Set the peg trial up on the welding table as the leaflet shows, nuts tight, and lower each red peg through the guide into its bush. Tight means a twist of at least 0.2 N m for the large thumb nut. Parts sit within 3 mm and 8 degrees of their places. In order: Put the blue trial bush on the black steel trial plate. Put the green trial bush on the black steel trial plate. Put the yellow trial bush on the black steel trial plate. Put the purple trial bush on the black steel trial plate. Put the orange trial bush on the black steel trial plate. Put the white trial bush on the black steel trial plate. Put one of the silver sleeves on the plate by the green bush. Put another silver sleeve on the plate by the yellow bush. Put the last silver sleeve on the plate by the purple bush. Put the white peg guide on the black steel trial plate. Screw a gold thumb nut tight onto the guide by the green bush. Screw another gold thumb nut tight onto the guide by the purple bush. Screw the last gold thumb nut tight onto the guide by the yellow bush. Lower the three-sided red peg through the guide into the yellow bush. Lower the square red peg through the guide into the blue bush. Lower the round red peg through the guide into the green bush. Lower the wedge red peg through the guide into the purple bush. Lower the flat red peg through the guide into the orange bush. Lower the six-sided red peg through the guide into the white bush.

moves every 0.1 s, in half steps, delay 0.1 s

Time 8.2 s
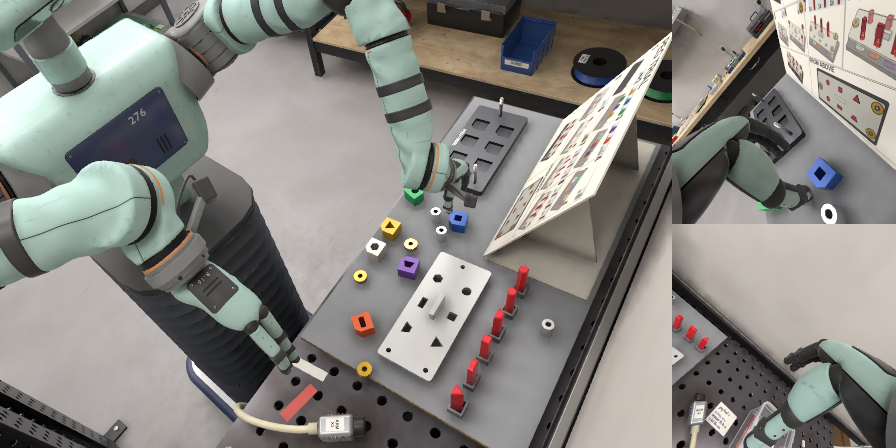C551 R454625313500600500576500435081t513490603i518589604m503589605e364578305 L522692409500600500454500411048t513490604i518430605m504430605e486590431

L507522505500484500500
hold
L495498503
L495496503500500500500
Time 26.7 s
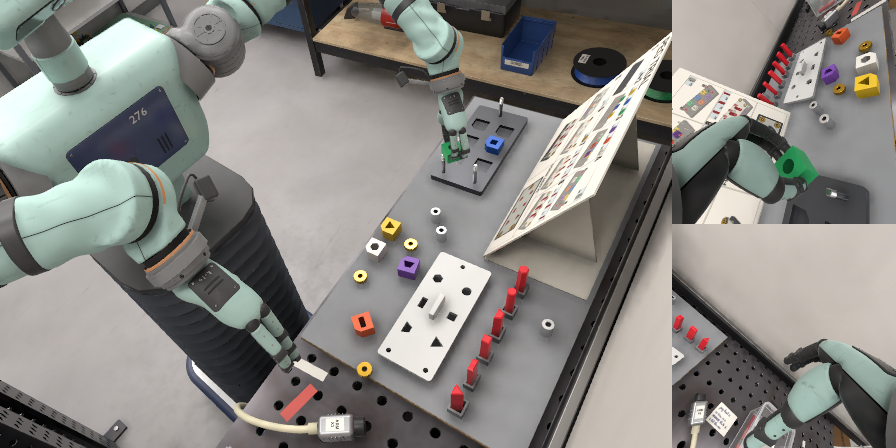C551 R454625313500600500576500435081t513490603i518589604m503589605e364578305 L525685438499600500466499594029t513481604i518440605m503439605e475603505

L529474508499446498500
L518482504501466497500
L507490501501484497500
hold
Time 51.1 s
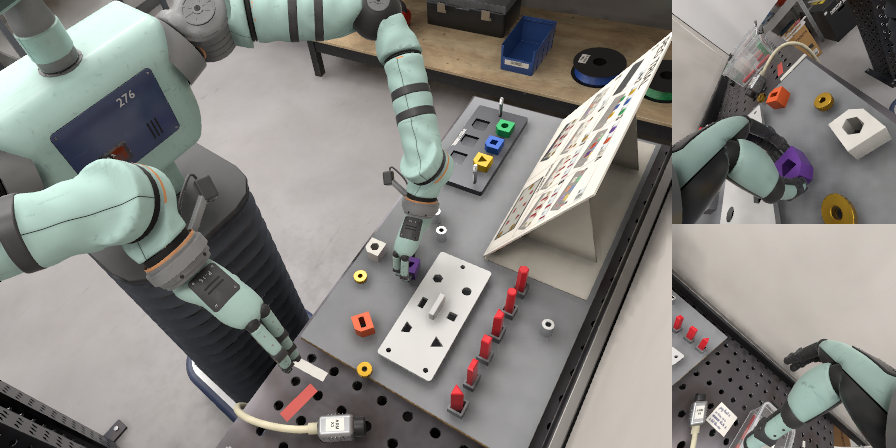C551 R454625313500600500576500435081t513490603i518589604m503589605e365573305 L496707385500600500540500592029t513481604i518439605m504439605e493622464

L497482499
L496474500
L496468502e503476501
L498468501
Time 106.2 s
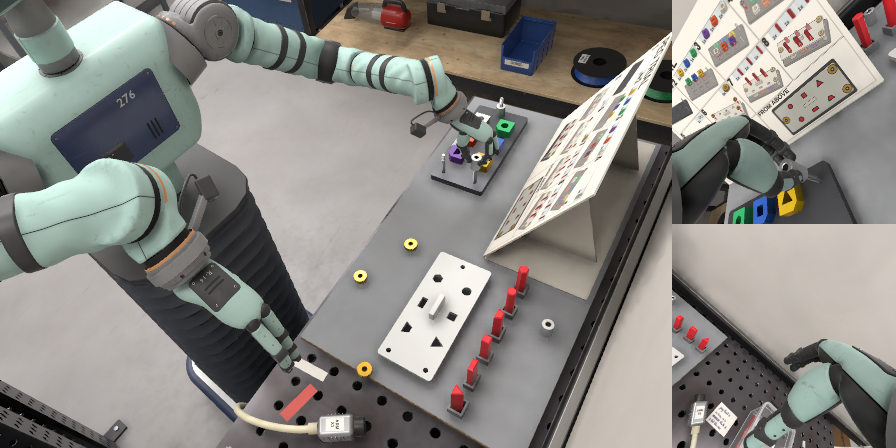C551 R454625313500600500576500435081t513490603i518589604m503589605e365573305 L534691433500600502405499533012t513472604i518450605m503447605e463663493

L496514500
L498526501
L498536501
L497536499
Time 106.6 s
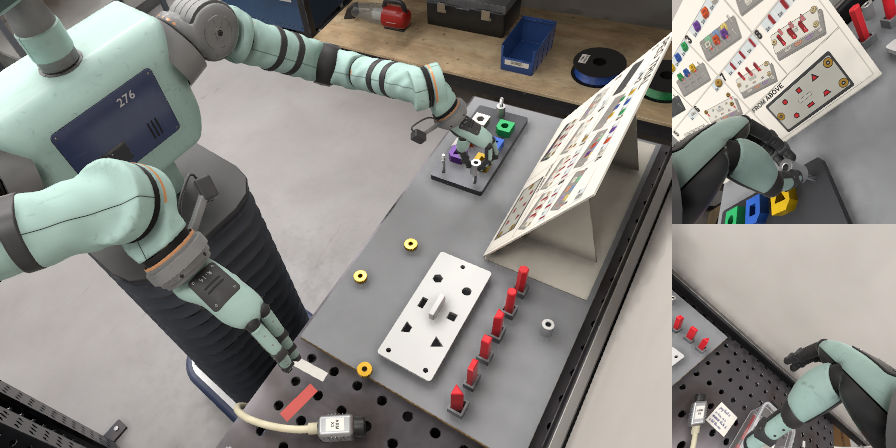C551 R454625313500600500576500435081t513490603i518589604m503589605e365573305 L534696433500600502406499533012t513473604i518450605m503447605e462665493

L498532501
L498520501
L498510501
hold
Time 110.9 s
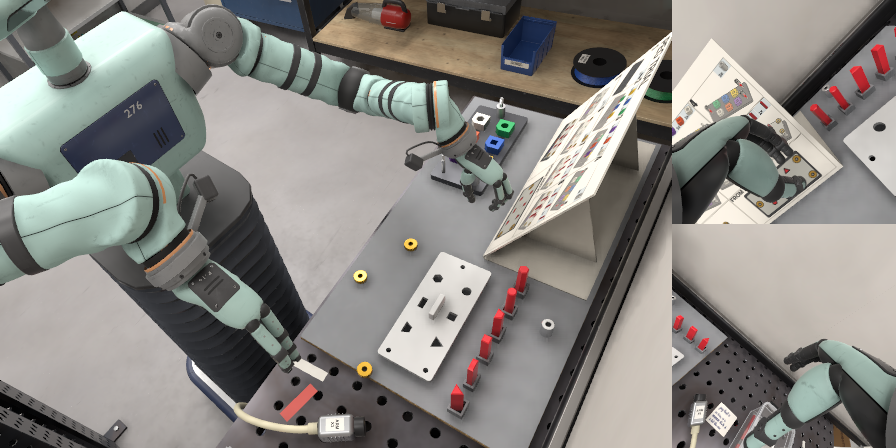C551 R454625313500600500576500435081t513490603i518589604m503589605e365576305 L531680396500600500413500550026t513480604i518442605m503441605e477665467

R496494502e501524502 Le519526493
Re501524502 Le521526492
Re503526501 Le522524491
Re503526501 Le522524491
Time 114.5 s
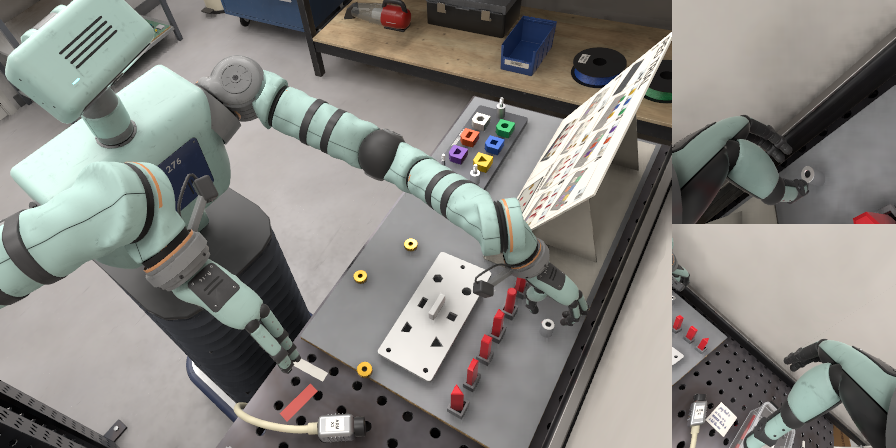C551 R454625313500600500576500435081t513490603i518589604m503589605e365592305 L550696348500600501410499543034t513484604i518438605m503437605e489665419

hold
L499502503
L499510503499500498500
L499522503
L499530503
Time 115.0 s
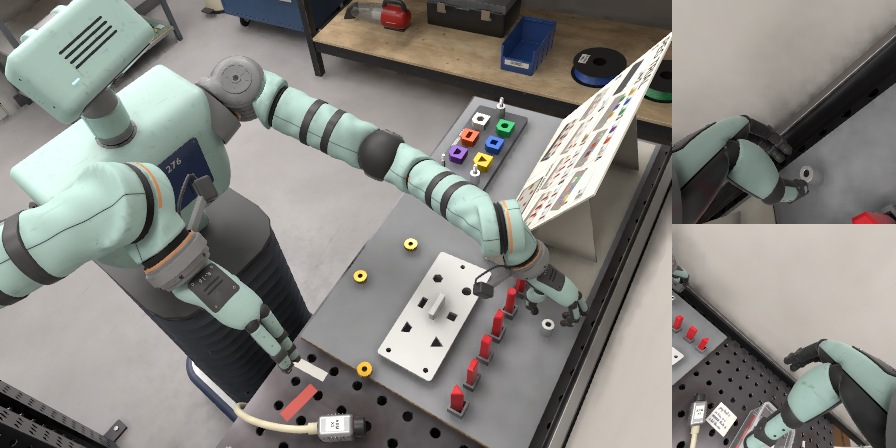C551 R454625313500600500576500435081t513490603i518589604m503589605e365592305 L550697348500600501410500543034t513484604i518438605m503437605e489666420

L497532504
L496530502t500497500i500501500m500502500
L496520502t500496500i500504500m500504500
L497510504
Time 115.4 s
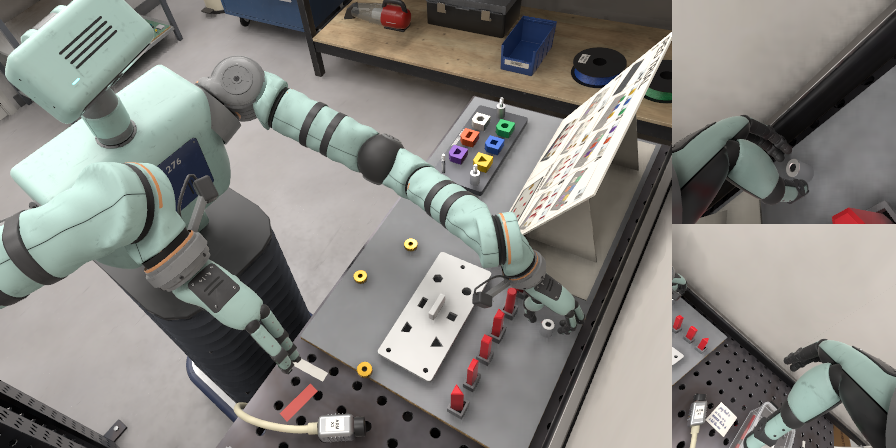C551 R454625313500600500576500435081t513490603i518589604m503589605e365592305 L550705348500600500410500543033t513484604i518438605m503438605e488669420

L497504504t500497500i500501500m500501500
Lt500493499i500503500m500501500
Lt500499500i500500501
L498496501t500495499i500503500m500502500
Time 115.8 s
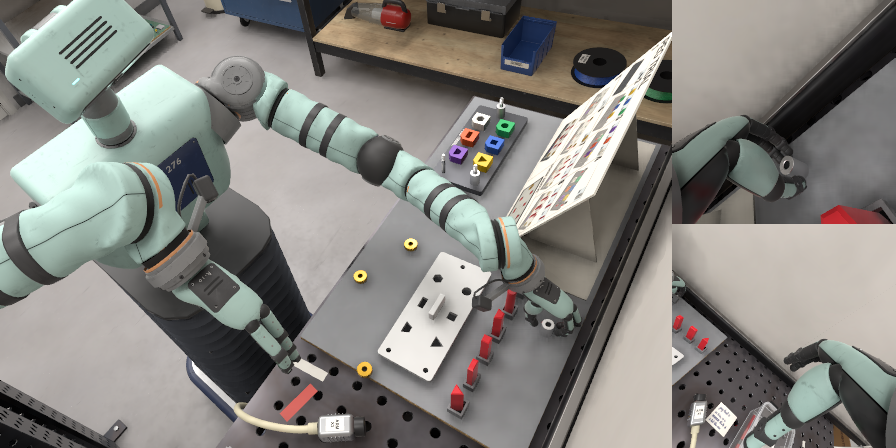C551 R454625313500600500576500435081t513490603i518589604m503589605e365592305 L550707348500600500410500543025t513479604i518441605m503441605e488670420

Lt500498500i500503500m500504500
Lt500497500i500505500m500504500
Li500504500m500504500
Lt500498500i500505500m500504500
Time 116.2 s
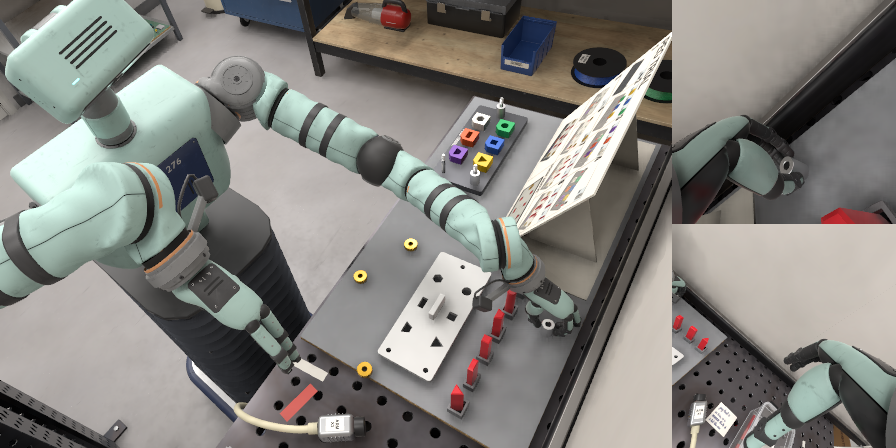C551 R454625313500600500576500435081t513490603i518589604m503589605e365592305 L550707348500600500410500543018t513475604i518445605m503444605e488670420

Lt500502500i500505500m500504500
Lt500501500i500501500m500499500
L496490502t500494499i500503499m500500499
L496484502t501487497i499505498m500502499
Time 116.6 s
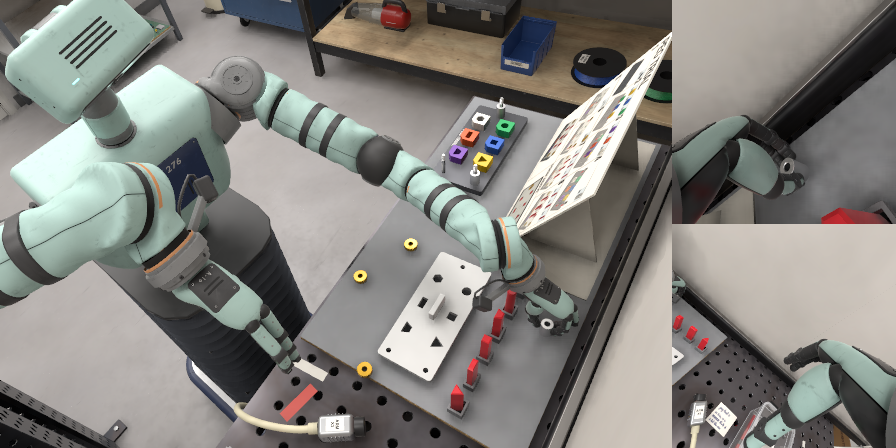C551 R454625313500600500576500435081t513490603i518589604m503589605e365592305 L550707348500600500410500543016t513477604i518448606m503448605e488670420

L497472504i499506498
L497460504
L496456502t501489497i500508497m500505499
L496462502
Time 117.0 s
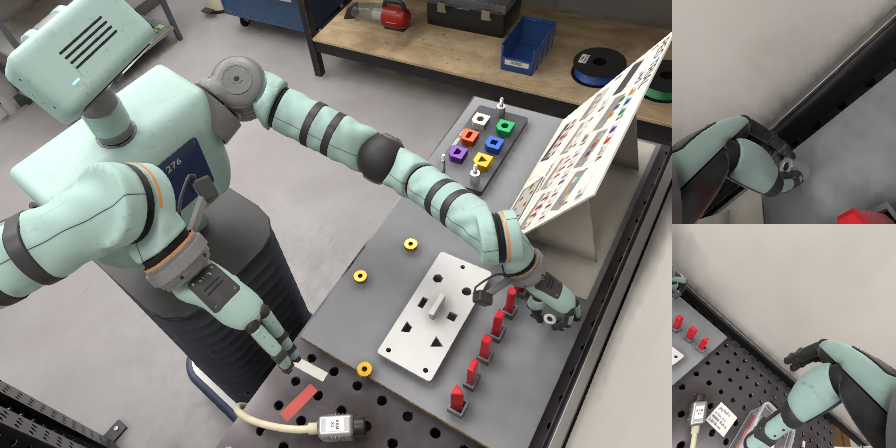C551 R454625313500600500576500435081t513490603i518589604m503589605e365592305 L550701348500600500410500543013t513473604i517448605m503447605e488668420

L496476502i500508497
Lt501488496
Lm501504498
hold
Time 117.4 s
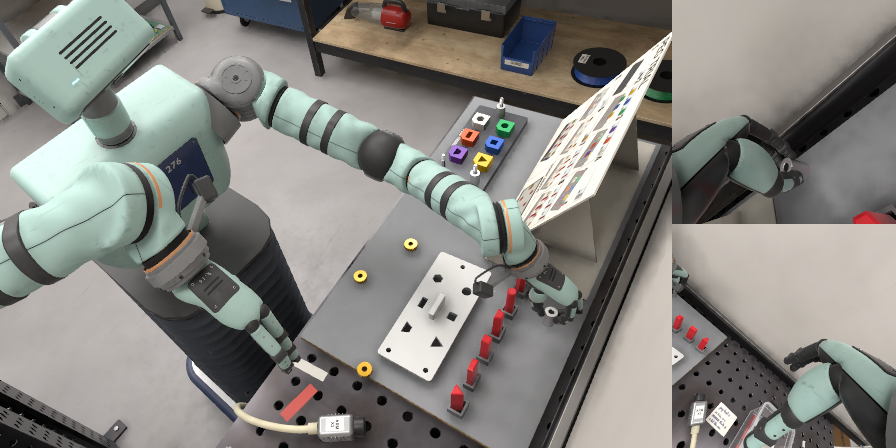C551 R454625313500600500576500435081t513490603i518589604m503589605e365592305 L550696348500600500410500543013t513473604i518449605m503448605e489667420

Li499508498
hold
hold
hold
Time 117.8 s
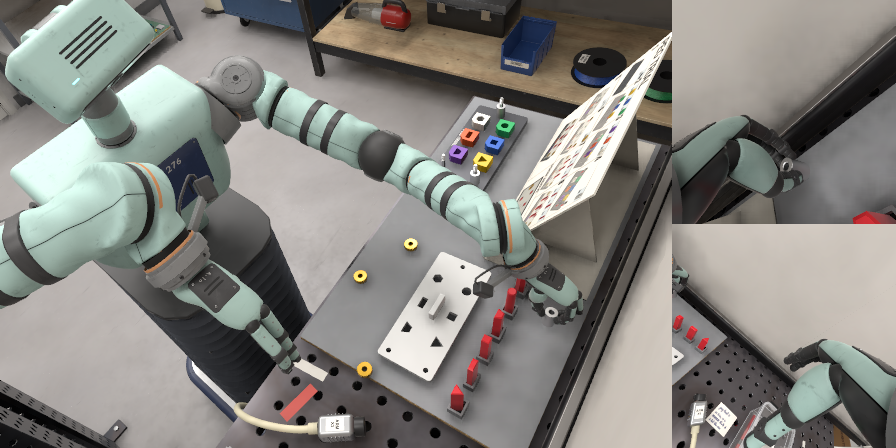C551 R454625313500600500576500435081t513490603i518589604m503589605e365592305 L550697348500600500410500543013t513473604i518448605m504448605e489667420

hold
L488488506
L478476509
L462460513
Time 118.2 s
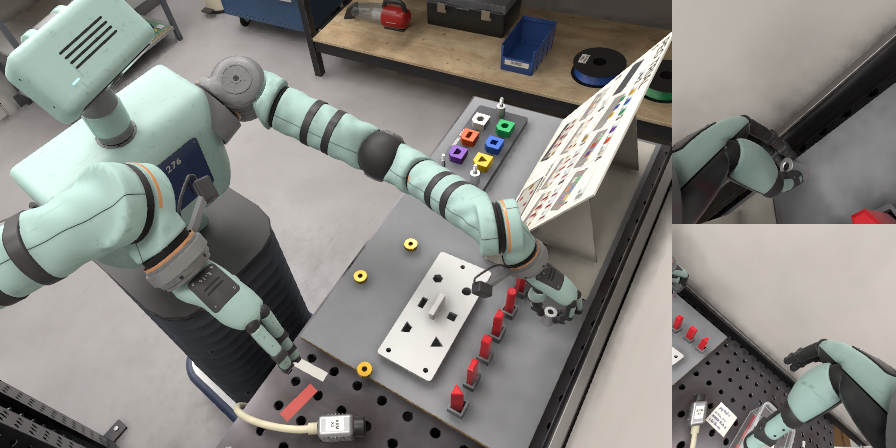C551 R454625313500600500576500435081t513490603i518589604m503589605e365592305 L549696348501600500410500543013t513473604i518448605m504448605e489667420

L447448520
L443446533e508520529
L445450550501498502500
L456464572
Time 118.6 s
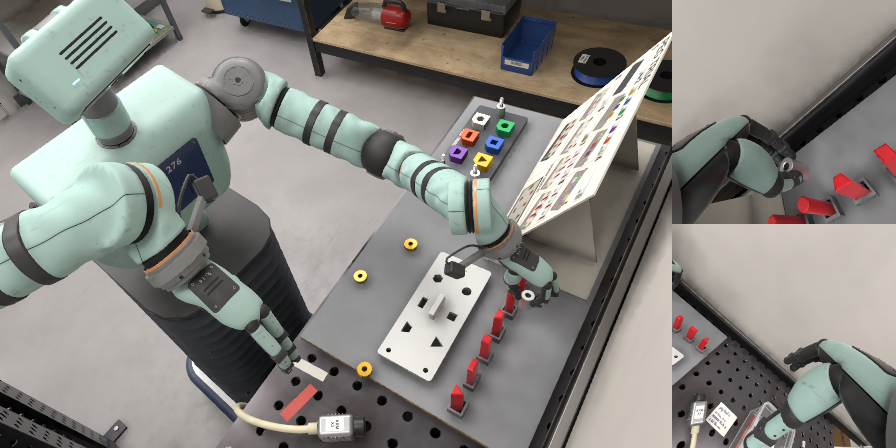C551 R454625313500600500576500435081t513490603i518589604m503589605e365592305 L539686353501600500410501543013t513473604i518449605m504448605e490672426

L467478589501498502500
L473490601501496502500
L478494607501496502500
L480496611503496501500
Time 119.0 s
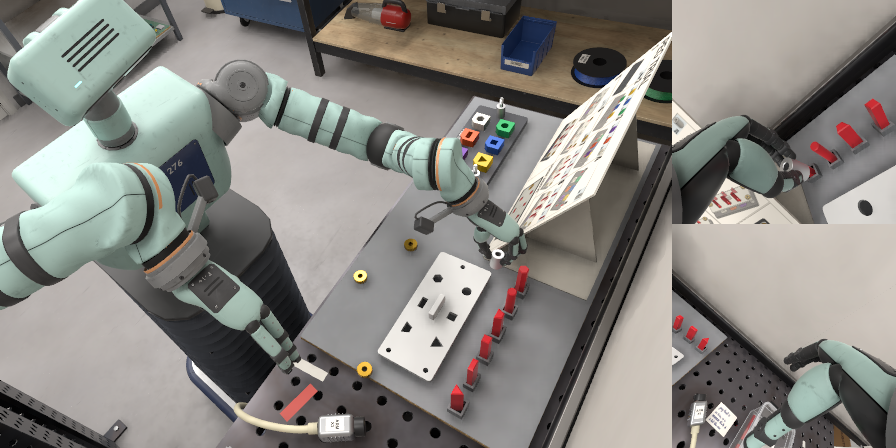C551 R454625313500600500576500435081t513490603i518589604m503589605e365593305 L531681371501600499409501541013t513473604i518449605m504448605e491679440

L480498611504496503500
L481498608502496504500
L481498608501496502500
L479498609503496501500e476504595
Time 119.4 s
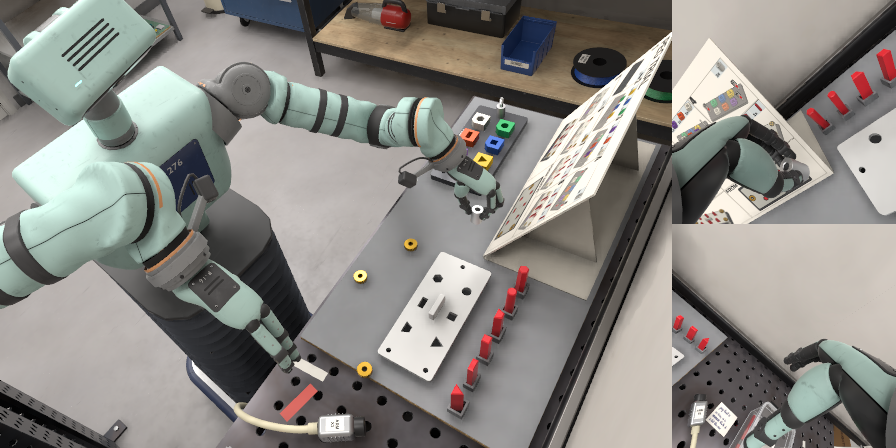C551 R454625313500600500576500435081t513490603i518589604m503589605e365593305 L527681395501600499408501539012t513473604i518449605m504448605e489684461

L479496609503496501500e469504590
L479496609502496504500e463504586
L479498609502496504500e457506583
L481502604503496501500t502488496i499508497m500505498e450512570
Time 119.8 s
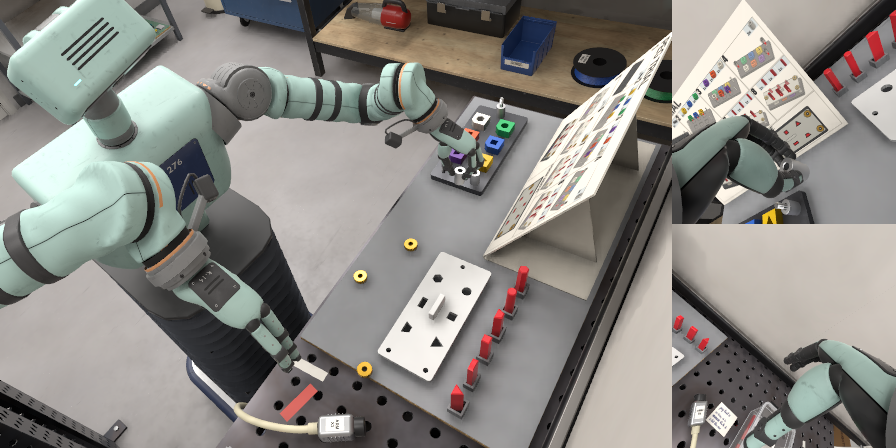C551 R454625313500600500576500435081t513490603i518589604m503589605e365593305 L523681419501600499407501536012t513473604i518449605m504448605e482685481

L482504597503496501500e448518556
L483510578
L488516556503498501500
L494516532
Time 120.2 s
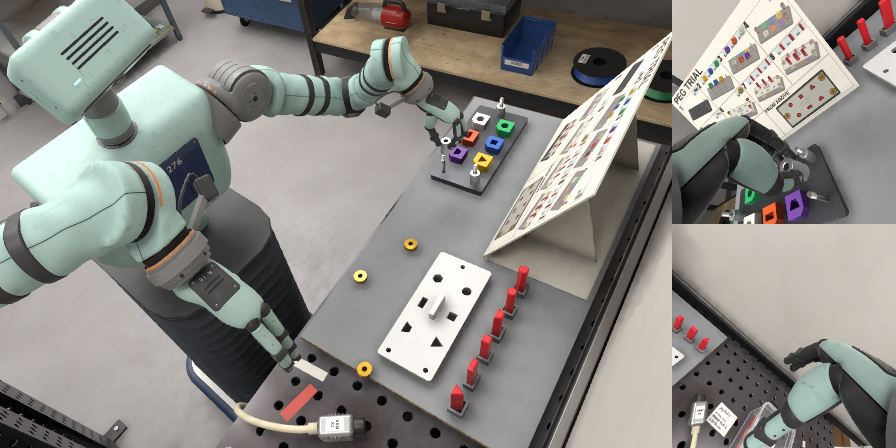C551 R454625313500600500576500435081t513490603i518589604m503589605e365593305 L520683440501600500406501534012t513473604i518449605m503448605e470690494

L496514513
L497508504
L498500501500498500500
hold
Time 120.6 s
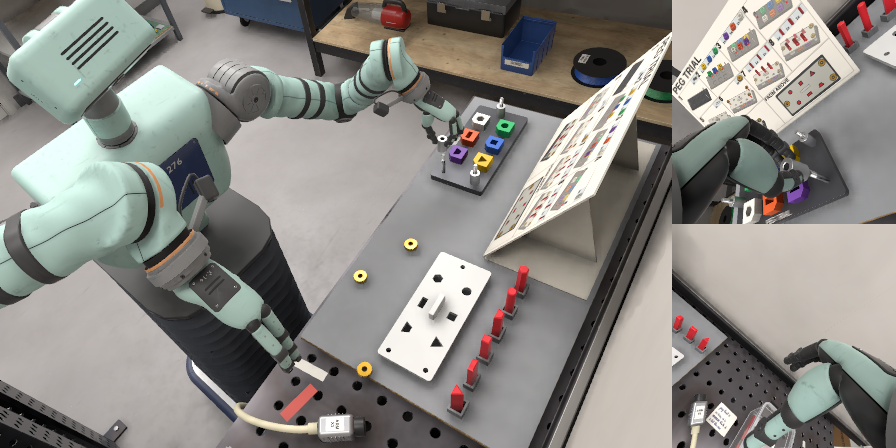C551 R454625313500600500576500435081t513490603i518589604m503589605e366593305 L519686444501600500406500534012t513473604i518449605m503448605e465693495

hold
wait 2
L497496499
L496496497
hold
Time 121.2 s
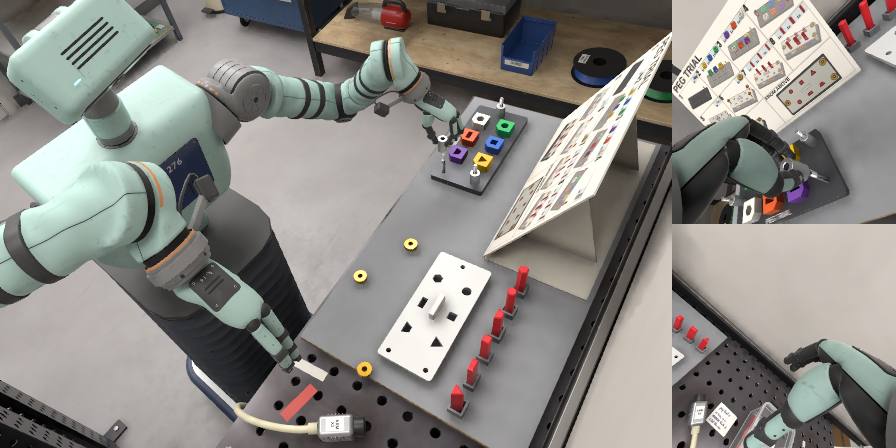C551 R454625313500600500576500435081t513490603i518589604m503589605e365593305 L519686444501600500406500533012t513473604i518449605m503448605e466693495

L497496499
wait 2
L499502498504500498500
L500508496506500495500
L498508496504500496500e495518482
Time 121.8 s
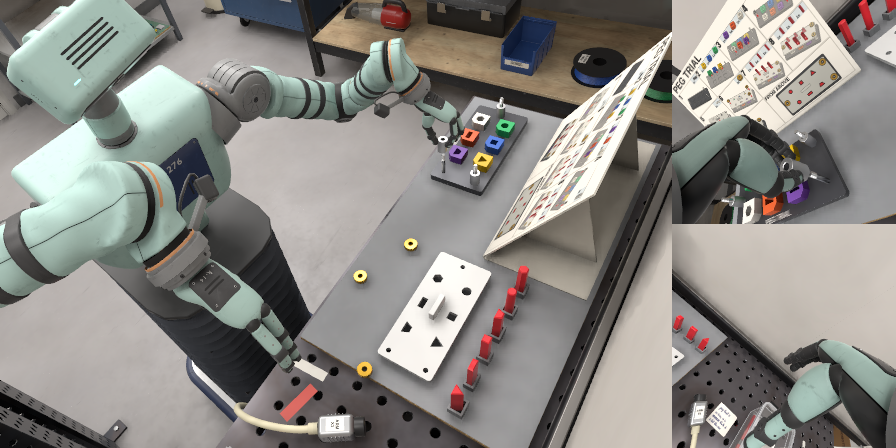C551 R454625313500600500576500435081t513490603i518589604m503589605e365593305 L519687444501600502406501533012t513473604i518449605m503448605e466693495

L497508499
L497506499t500488496
L497504499
L498502501
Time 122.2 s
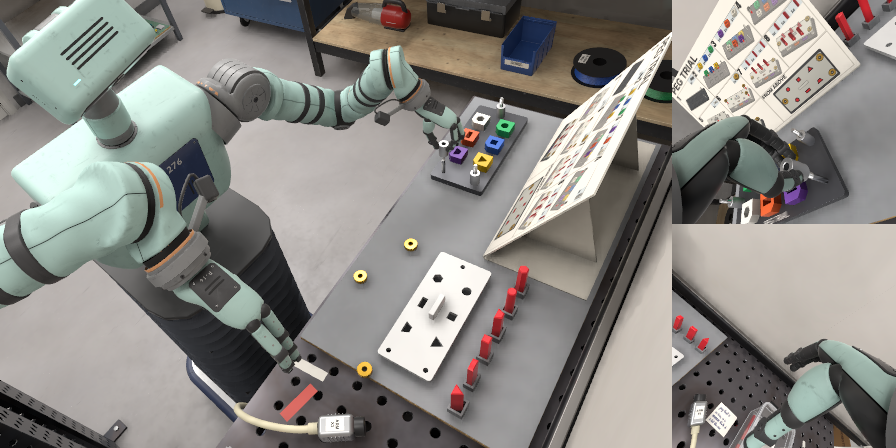C551 R454625313500600500576500435081t513490603i518589604m503589605e365593305 L520689444503600503406502533012t513473604i518449605m503448605e464697492

L498502501
L496502500
L496502500
L497500499
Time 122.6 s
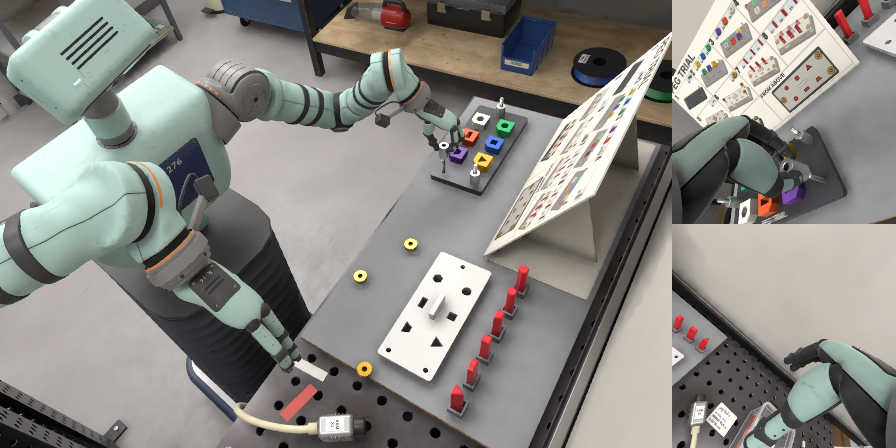C551 R454625313500600500576500435081t513490603i518589604m503589605e365593305 L520691444503600503406502533012t513473604i518449605m503448605e463698492

hold
hold
L498504501
L498514501
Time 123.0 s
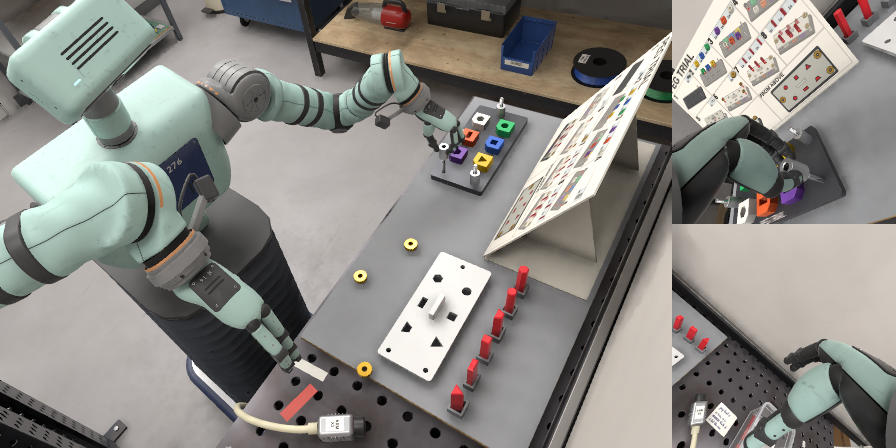C551 R454625313500600500576500435081t513490603i518589604m503589605e365593305 L520691444503600503406502533012t513473604i518449605m503448605e463698492

L496528500
L497538499e470536477
L498538501e472534476
L498530501e476524483
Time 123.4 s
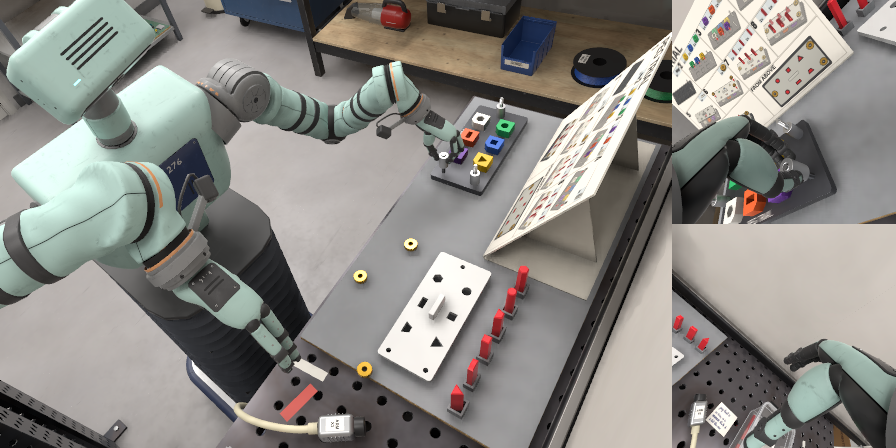C551 R454625313500600500576500435081t513490603i518589604m503589605e365593305 L520699444503600503406502533012t513473604i518449605m503448605e458704488

L498518501
L498508501
L498502501
hold
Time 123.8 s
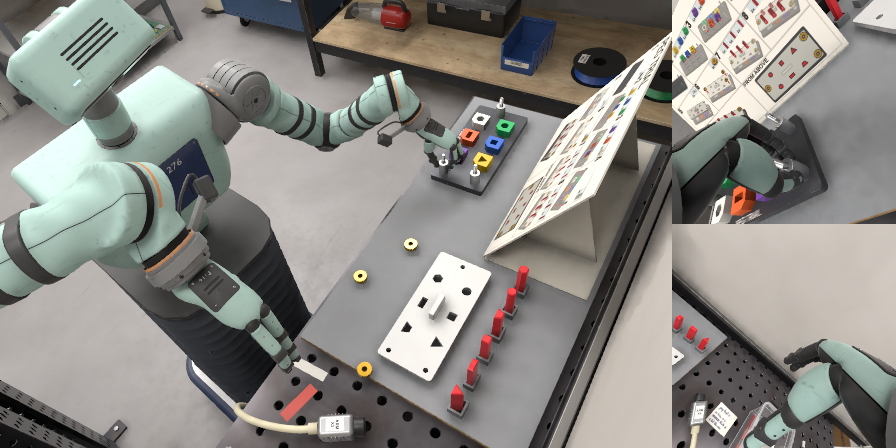C551 R454625313500600500576500435081t513490603i518589604m503589605e365593305 L520703444503600503406502533012t513474604i518449605m503448605e454707486

hold
Lt500494498i500504499m500502499
Lt500499500i500500501m500501500
Lt500501500i500499500m500499500
Lt500501500i500498500m500498500
Lt500502500i500498499m500497500
Lt500502500i500497500m500497500
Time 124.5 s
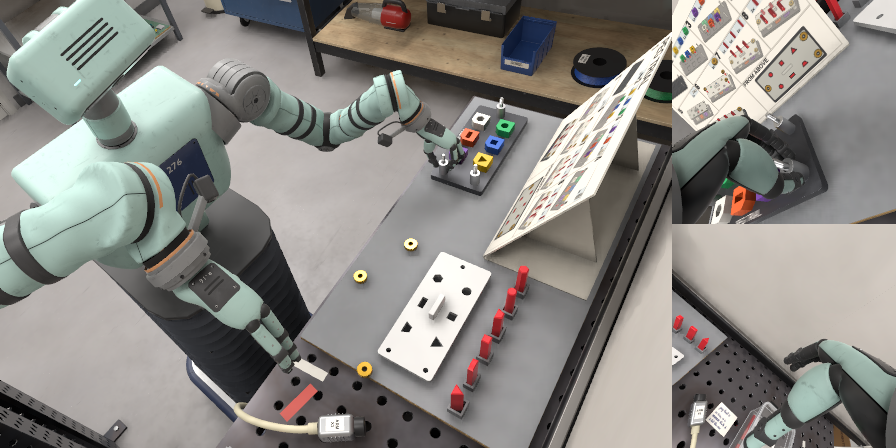C551 R454625313500600500576500435081t513490603i518589604m503589605e366593305 L520703444503600503406502533016t513476604i518447606m503447605e454707486

Lt500505500i500495500m500496500
Lt500503500m500496500
Li500497500
Lt500501500
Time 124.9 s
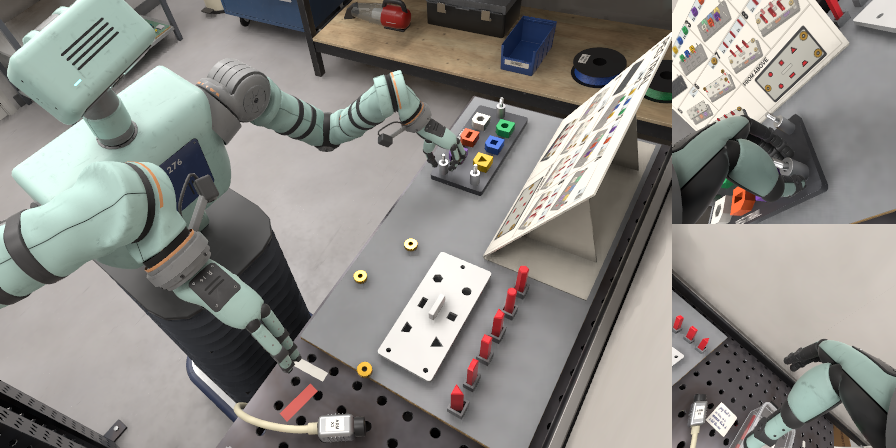C551 R454625313500600500576500435081t513490603i518589604m503589605e366593305 L520703444503600503406502533024t513479604i518443605m503443605e454707486

Li500499500
hold
L497490499
L497478499
L496466493
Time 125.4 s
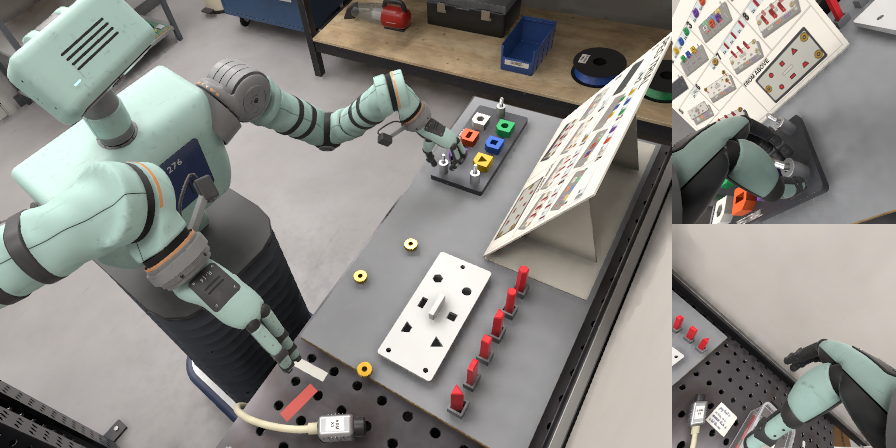C551 R454625313500600500576500435081t513490603i518589604m503589605e365593305 L520702444503600503406502533026t512480604i518441605m503441605e454707486

L495454482500502500500
L491458460500504500500
L486472433498506501500e546480476
L483484414498508501500e544488459
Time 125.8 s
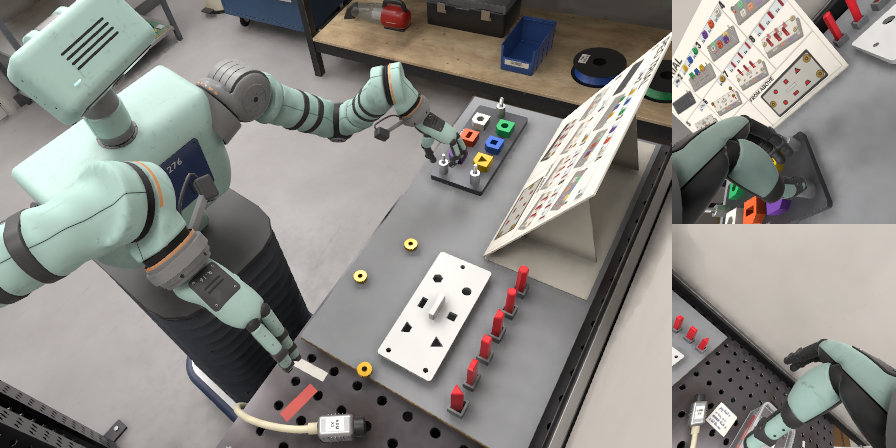C551 R454625313500600500576500435081t513490603i518589604m503589605e365593305 L519694437503600504406502535026t512480604i518441605m503441605e462702487

L481492404498510501500e543490447
L480496398498510501500e539494440
L480498398498510501500e535496433
L480498398496510502500t500498500i500502500e530498426
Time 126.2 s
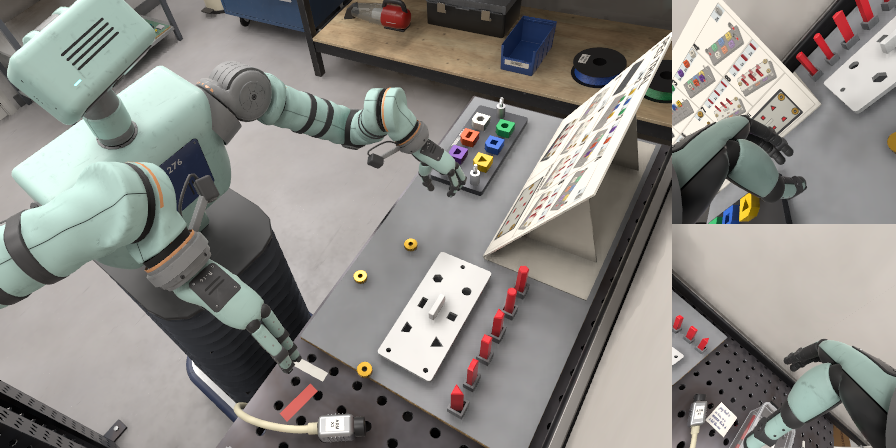C551 R454625313500600500576500435081t513490603i518589604m503589605e365593305 L515693415502600503409501541026t512480604i518441605m503441605e472699477

L480496398496510502500t501493499i500504499m500501500e525498420
L480496398498510501500t500498500i500501500m501500500e518498417
L479498396498510501500t500501500m500501500e511496416
L479498396496510502500e508494418
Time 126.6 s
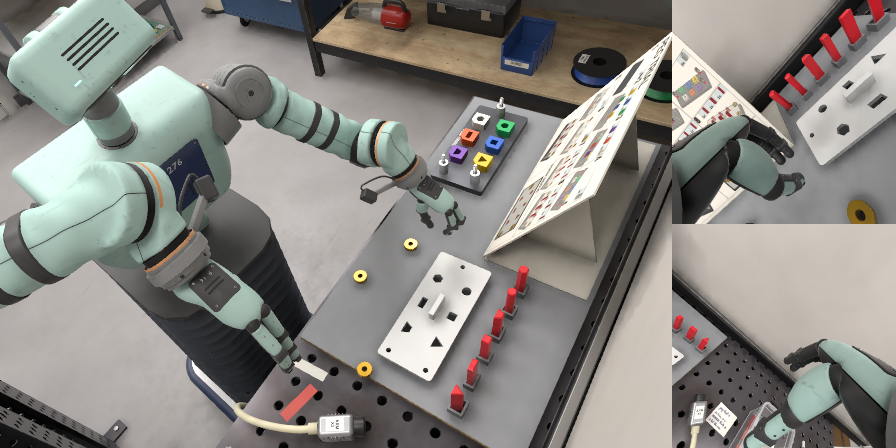C551 R454625313500600500576500435081t513490603i518589604m503589605e365593305 L511694393501600502412500547021t513476604i518443605m503442605e478698460

L478496399496510502500e504492419
L479496401496510502500
L482498406496510500500
L483498423497508499500
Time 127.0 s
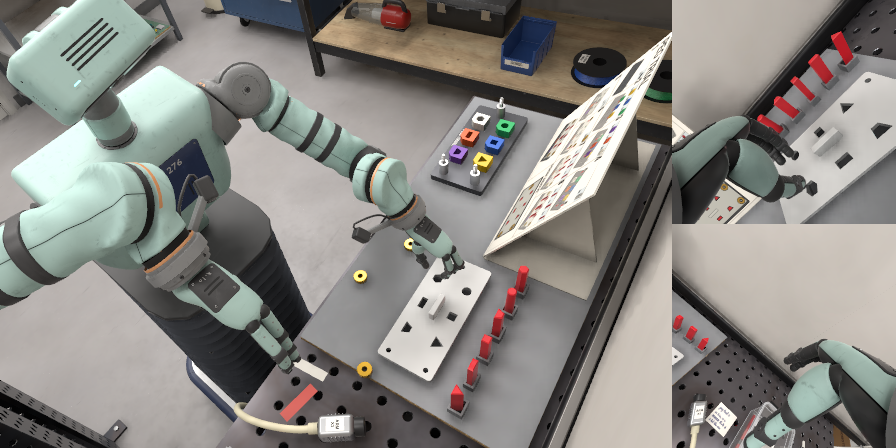C551 R454625313500600500576500435081t513490603i518589604m503589605e365593305 L507694370500600501416499553024t513479604i518443605m503442605e479696442

L487498448498506501500
L492496471
L495496489497502499500
hold
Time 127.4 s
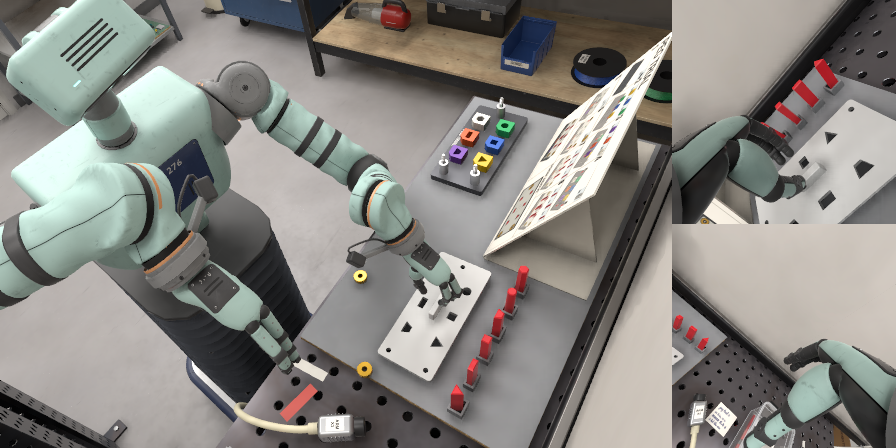C551 R454625313500600500576500435081t513490603i518589604m503589605e365592305 L505694360500600501417499557024t513479604i518443605m503442605e479693433

hold
hold
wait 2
L499498503
hold
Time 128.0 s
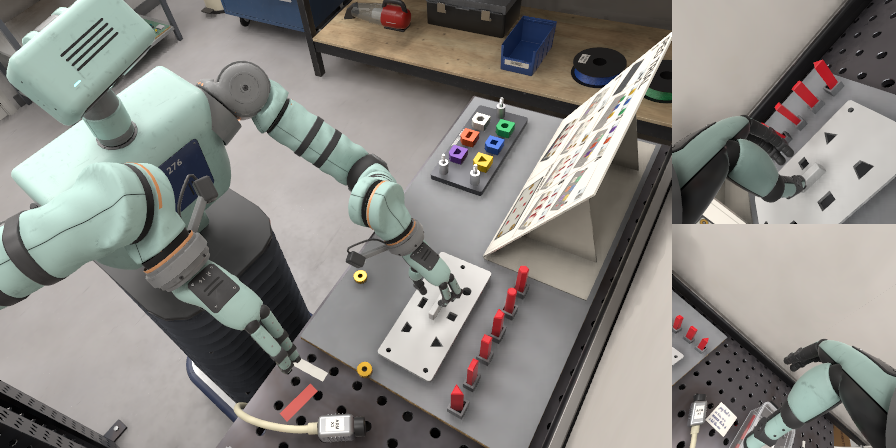C551 R454625313500600500576500435081t513490603i518589604m503589605e365593305 L505694360500600500418500557024t513479604i518443605m503442605e479693433

hold
hold
L498502501
L500510500
L501522502
